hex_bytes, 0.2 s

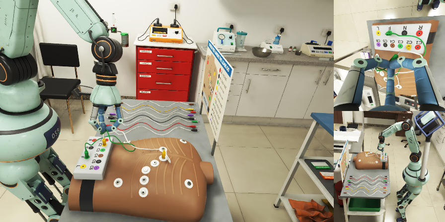R -173 424 580, -4 95 -30, 50 28 82, 0, tips 0 -7 133, 7 4 130, -6 7 134. Base. Camera 631, 3 50 86, 100 -6 0

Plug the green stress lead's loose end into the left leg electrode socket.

71472183C82C766A50FFF8007F180980D80080D7EB807816800800800
